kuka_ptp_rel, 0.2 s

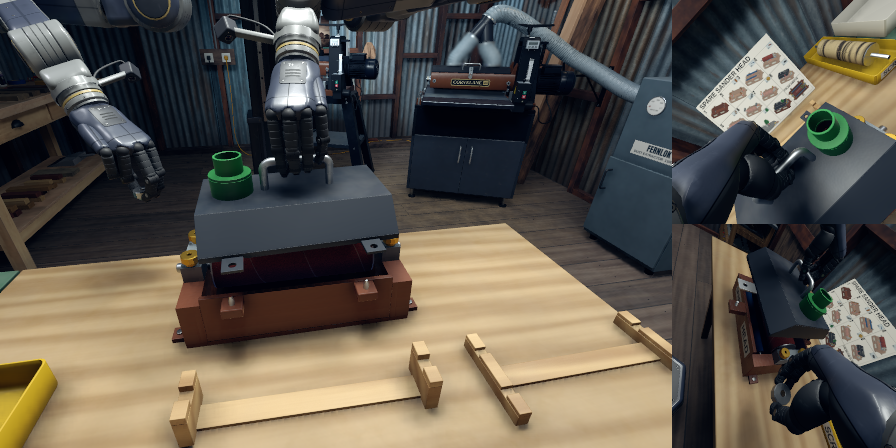R joints 92 89 -109 123 94 -40 -26, 349 -240 166, 1 0 -100, 64 77 0, 22, tips 15 28 124, 24 64 125, 6 65 125, -10 42 56, -22 42 51. L joints 20 96 -97 109 56 -76 85, 456 -5 228, 0 0 -100, -98 19 0, 0, tips 16 -41 123, 20 -53 125, 4 -48 124, -12 -47 122, -28 -49 109. Torso joints 676. Base. Camera 936 -27 397, -86 16 -48, 19 98 0

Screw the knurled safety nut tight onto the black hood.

R: PTP_REL {A1 -0.03, A2 -0.10, A3 -0.14, A4 -0.07, A5 -0.12, A6 0.06, A7 -0.03}
R: GRIP(7.1)
L: PTP_REL {A1 -1.38, A2 -2.08, A3 -2.49, A4 -0.70, A5 -3.09, A6 0.98, A7 1.66}
L: GRIP(0.2)
L: SET_thumb({thumb_x -1.3, thumb_y 1.1, thumb_z 0.6})
L: SET_little({little_x 1.4, little_y 0.4, little_z -0.6})
